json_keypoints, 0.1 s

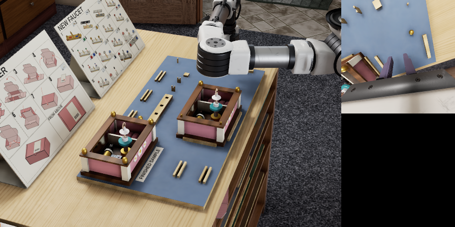R 658 -116 95, -1 0 -100, -1 -100 0, 29. Base. Camera -72 1401 1060, 44 -69 -57, -86 -52 -2
{"arm": {"points": [659.1, -116.0, 214.5, 658.6, -91.5, 94.6, 658.1, -140.0, 94.5]}, "base": [0.0, 0.0, 0.000]}

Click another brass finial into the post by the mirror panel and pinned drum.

{"arm": {"points": [692.3, -154.8, 198.2, 692.6, -130.4, 78.2, 692.2, -178.9, 78.1]}}
